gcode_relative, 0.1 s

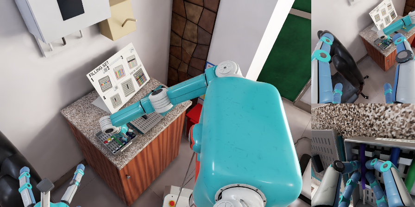R 496 -202 785, -26 -42 -87, 93 13 -34, 17, tips 0 -15 123, 15 0 123, 0 16 123, -15 0 123. L 442 330 1340, 47 -71 -52, -62 -69 38, 126, tips 0 73 123, 73 0 123, 0 -73 123, -73 0 123. Base. Camera 202 442 1792, 13 -66 -74, -98 -21 1

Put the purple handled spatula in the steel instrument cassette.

T1 G91 G1 X0.5 Y1.4 Z-0.7 A0.0 B0.0 C0.0 S10.0
